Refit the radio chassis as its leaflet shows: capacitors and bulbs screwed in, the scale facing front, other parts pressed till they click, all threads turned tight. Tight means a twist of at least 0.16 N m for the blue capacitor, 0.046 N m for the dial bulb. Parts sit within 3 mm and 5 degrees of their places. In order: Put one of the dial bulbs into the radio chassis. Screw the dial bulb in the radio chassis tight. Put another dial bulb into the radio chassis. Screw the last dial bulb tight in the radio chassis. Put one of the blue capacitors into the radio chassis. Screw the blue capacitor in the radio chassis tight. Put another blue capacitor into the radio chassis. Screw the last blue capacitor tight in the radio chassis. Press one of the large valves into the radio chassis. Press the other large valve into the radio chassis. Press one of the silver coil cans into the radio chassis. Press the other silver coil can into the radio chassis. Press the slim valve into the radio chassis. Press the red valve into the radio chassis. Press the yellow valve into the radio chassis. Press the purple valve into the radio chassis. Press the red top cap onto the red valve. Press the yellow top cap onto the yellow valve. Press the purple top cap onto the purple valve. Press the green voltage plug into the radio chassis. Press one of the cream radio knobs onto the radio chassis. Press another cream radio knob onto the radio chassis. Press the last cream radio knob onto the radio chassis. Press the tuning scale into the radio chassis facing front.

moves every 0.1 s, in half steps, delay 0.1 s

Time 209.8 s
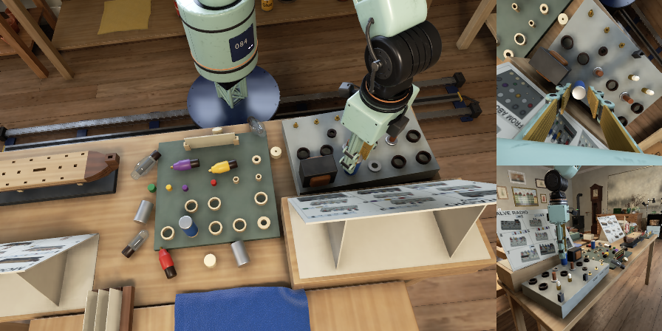C562 R551687353499600499574501567045e508527433

R500476500
R500454500
R498440500500500500503
R491424497500494500500
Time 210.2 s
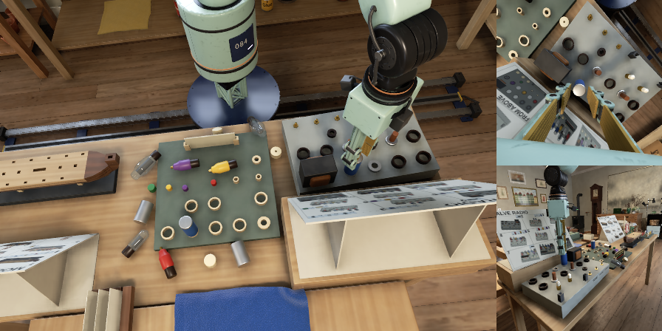C562 R551680353500600499574501567045e507525435

R482414489502484500500
R461412474502466502500
R441418459502450502500
R428434453502442502500
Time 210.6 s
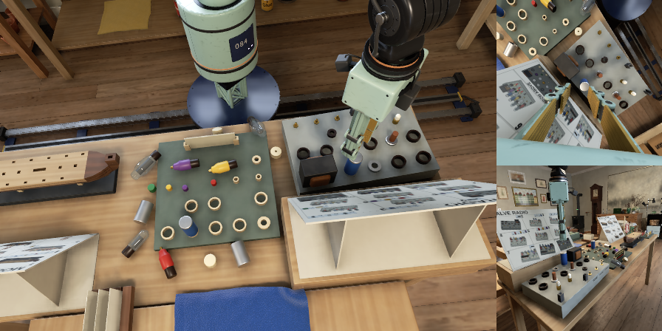C562 R547664350500600499564501577048e501518441

R422452454502438502500
R420468454500436502500
R418478456500436502500
R418484458500438502500
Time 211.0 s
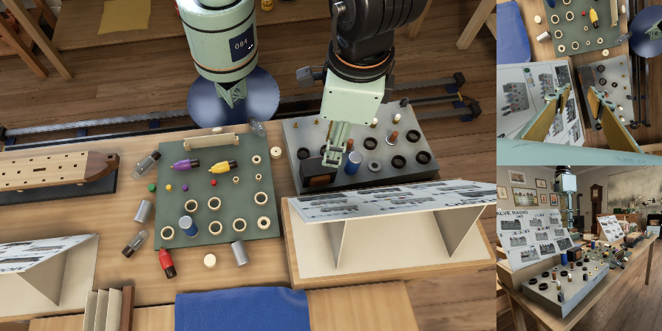C562 R528651339500600499516501599048e491516440

R417490461500438502500
R415494463498438502500
R415498465498438502500
R414502467498438502500
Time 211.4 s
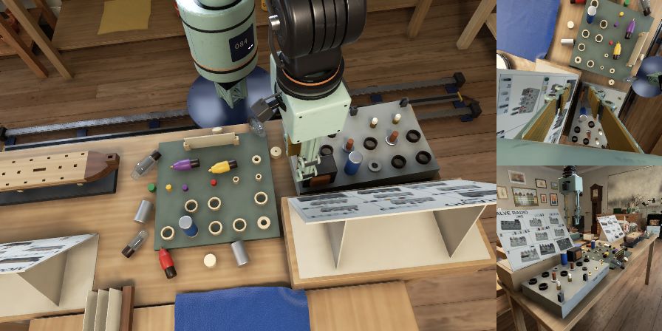C562 R510649331501600500469500595048e482517436

R412506469498438502500
R412510471499436504500
R413514473499436504500
R411518476500438502500
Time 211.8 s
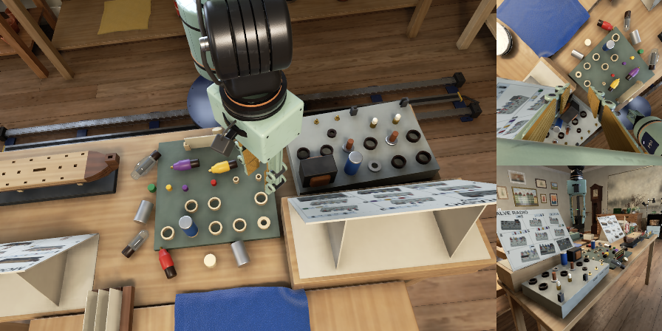C562 R491651324500600500428500569048e473518432

R409522478500438502500
R410530480498438502500
R408536482498438502500
R406542485498438502500
